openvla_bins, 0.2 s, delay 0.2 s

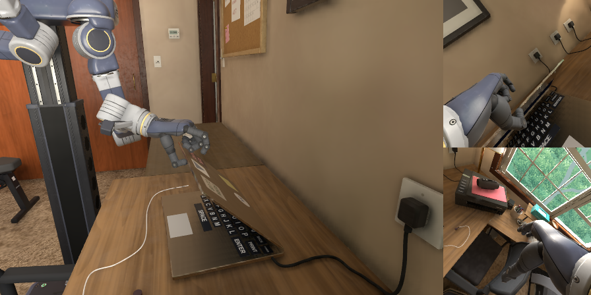R -433 -183 404, 2 95 30, 20 29 -94, 96, tips 15 -12 123, 21 106 124, 4 106 125, -13 107 122, -28 104 102. L -60 32 637, 54 83 14, -81 48 33, 26, tips 16 -19 106, 16 -77 108, 6 -44 74, -10 -40 66, -22 -39 60. Camera 403, -2 -95 -30

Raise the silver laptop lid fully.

129 128 128 128 128 128 255 128 128 128 128 128 128 128 128 128 128 128 128 128 128 128 156 110 131 126 128 122 71 128 129 129 128 128 128 128 128 128 128 128 128 128 128 128
